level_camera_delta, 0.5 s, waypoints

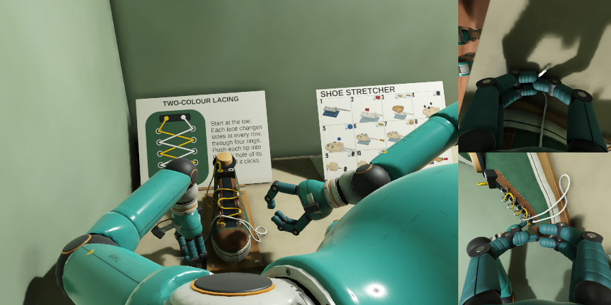R 73 496 701, -79 50 35, 44 86 -25, 13, tips 0 -16 129, 12 14 131, -12 14 131. L -123 614 688, 0 100 0, -56 0 83, 0, tips 0 7 130, 12 -5 130, -12 -2 131. Base. Camera 613, -2 44 90, 100 5 0

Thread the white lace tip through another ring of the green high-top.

R500500500500500500501t500500501i500499499m500500500 L500476500500500500500t500498498i500503499m500504498 B500500500
